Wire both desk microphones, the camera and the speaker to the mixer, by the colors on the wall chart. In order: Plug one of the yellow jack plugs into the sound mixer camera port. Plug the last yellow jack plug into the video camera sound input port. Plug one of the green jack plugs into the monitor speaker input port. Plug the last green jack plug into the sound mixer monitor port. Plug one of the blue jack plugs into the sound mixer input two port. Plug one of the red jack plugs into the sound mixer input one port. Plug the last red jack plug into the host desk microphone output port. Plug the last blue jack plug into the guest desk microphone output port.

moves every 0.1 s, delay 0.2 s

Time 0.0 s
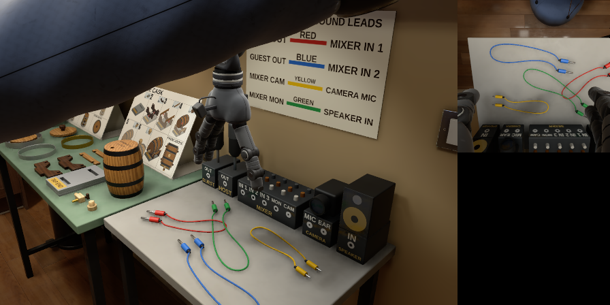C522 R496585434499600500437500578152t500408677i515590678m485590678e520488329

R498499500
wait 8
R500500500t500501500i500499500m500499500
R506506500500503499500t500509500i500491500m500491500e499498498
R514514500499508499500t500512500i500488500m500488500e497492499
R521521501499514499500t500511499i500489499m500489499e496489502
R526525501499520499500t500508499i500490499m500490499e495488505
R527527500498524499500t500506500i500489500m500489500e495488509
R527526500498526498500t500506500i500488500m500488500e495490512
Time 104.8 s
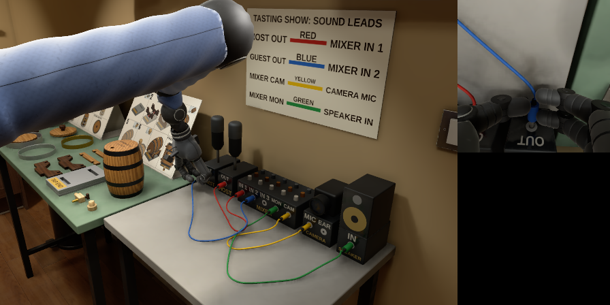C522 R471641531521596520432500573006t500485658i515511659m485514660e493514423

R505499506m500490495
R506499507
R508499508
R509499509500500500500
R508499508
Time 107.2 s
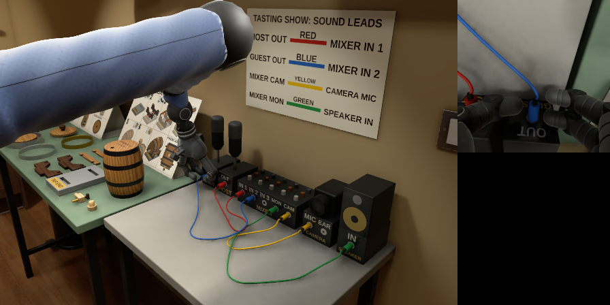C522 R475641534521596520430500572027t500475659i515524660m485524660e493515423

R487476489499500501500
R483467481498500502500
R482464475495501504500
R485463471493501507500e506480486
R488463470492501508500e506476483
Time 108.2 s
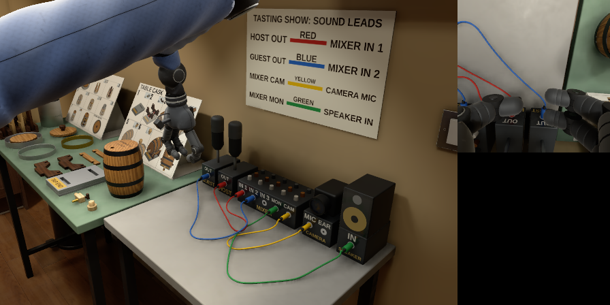C522 R463612511507600506432500573026t500475659i515523660m485524660e496492410

R494480482496500503500e496478490
R495489491e498491496
hold
hold
hold
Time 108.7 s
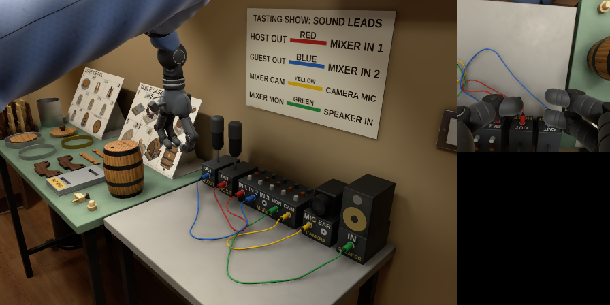C522 R461601501500600500432500574026t500475659i515523660m485524660e496480402

hold
hold
hold
hold
hold
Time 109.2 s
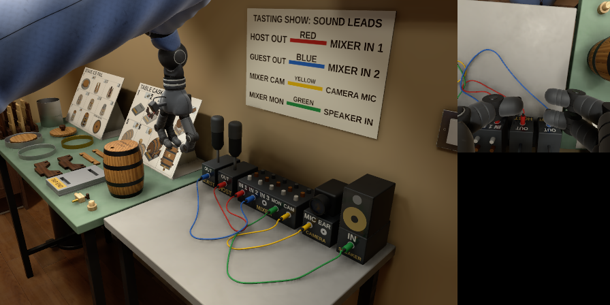C522 R461601501500600500432500574026t500475659i515523660m485524660e496480402

hold
hold
hold
hold
hold
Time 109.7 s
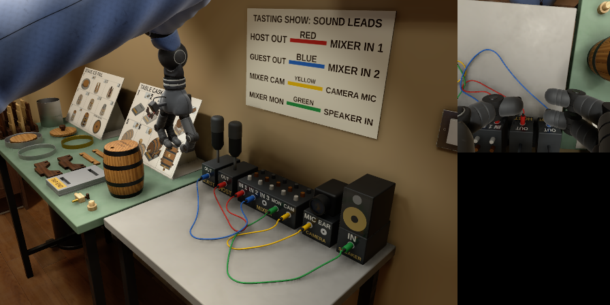C522 R461601501500600500432500574026t500475659i515523660m485524660e495480402

done
